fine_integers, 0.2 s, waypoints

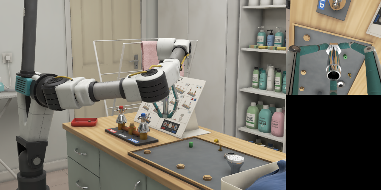R 499 -301 1029, 0 1 -100, 96 -29 -1, 29, tips 0 -21 199, 19 11 199, -17 10 199. Base. Camera -576 -1606 1430, 58 79 -18, 81 -59 -1
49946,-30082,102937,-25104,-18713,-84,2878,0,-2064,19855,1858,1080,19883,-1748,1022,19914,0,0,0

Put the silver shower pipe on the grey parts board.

50420,-38343,100365,-26875,-16271,2,1418,0,47,19135,-1002,-648,18594,1156,-766,18620,4,0,-1
